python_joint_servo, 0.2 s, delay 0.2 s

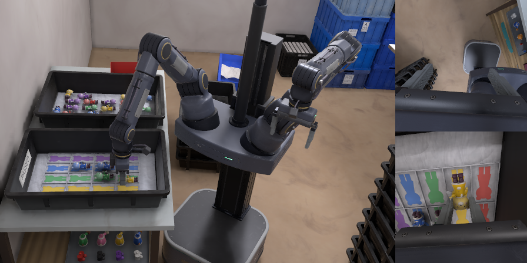R joints -12 47 -22 94 -7 41 -124, 505 -221 63, 0 0 -100, 80 60 0, 30. L joints -17 -13 -11 103 -22 91 6, 301 301 375, 0 0 -100, 0 -100 0, 110. Torso joints 518. Base. Camera 1458 532 1184, -73 -35 -59, -50 86 9
right.servo_j([-0.218, 0.818, -0.376, 1.639, -0.120, 0.710, -2.165])
right.gripper.move(0.030)
left.servo_j([-0.298, -0.223, -0.192, 1.803, -0.390, 1.597, 0.110])
left.gripper.move(0.110)
torso.move(0.518)
base.move(0.000, 0.000, 0.000)

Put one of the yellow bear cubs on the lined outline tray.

right.servo_j([-0.209, 0.827, -0.373, 1.638, -0.121, 0.701, -2.167])
right.gripper.move(0.022)
left.servo_j([-0.298, -0.222, -0.192, 1.802, -0.390, 1.597, 0.109])
